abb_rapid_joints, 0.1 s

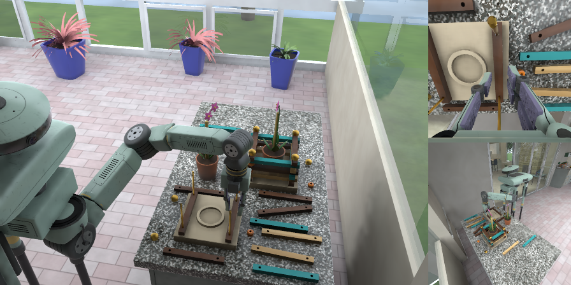R joints -73 110 73 90 69 106 -111, 685 202 94, 0 0 -100, 100 -5 0, 29. Torso joints 611. Base. Camera 769 -643 967, -14 79 -59, 98 18 0
MoveAbsJ [-72.7,110.4,73.2,90.1,68.5,105.8,-110.6], vmax, fine, tool0;
g_MoveTo 29.1;
Set_torso [610.7];
Set_base [0.0,0.0,0.0];

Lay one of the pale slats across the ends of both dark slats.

MoveAbsJ [-68.8,110.9,72.9,86.0,69.2,107.6,-101.8], vmax, fine, tool0;
Set_base [0.0,0.1,0.0];
